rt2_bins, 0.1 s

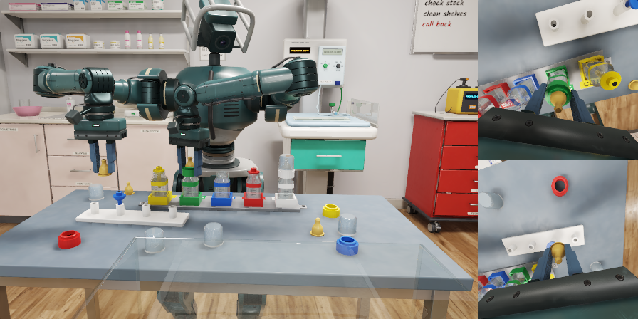R 456 -224 143, 0 0 -100, -1 -100 0, 25. L 324 -37 106, -1 1 -100, -49 -87 0, 45. Base. Camera 1267 150 354, -97 -5 -22, -5 100 1

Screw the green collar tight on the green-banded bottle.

0 128 128 128 128 128 128 208 128 128 128 128 128 94 176 128 128 128
